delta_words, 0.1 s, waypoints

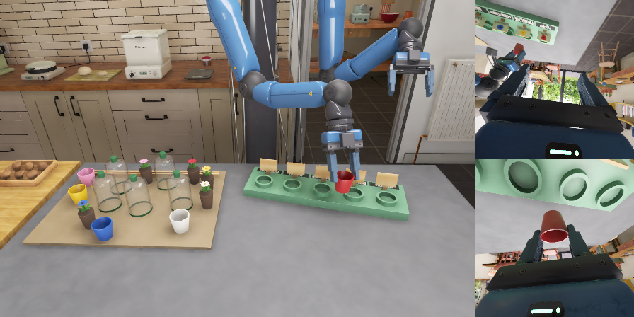R 268 480 721, 5 87 -50, 99 0 11, 49. L 513 326 947, -18 67 -72, 97 0 -24, 94. Base. Camera 1487, -2 50 87, 100 4 0

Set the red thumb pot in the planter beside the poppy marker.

R right 74 down 10 away 2 cw 2 close 4 L right 0 tipaway 0 B500500500
